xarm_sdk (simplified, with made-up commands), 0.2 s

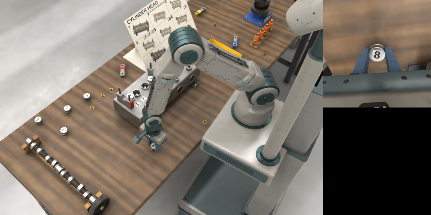R 358 275 28, -1 0 -100, 99 -13 -1, 30. Base. Camera -96 897 1312, 34 -50 -80, -83 -55 0
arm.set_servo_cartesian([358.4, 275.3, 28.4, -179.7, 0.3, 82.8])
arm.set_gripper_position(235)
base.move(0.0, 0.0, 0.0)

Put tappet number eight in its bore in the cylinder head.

arm.set_servo_cartesian([359.6, 273.8, 44.2, -179.7, 0.3, 82.8])
arm.set_gripper_position(158)
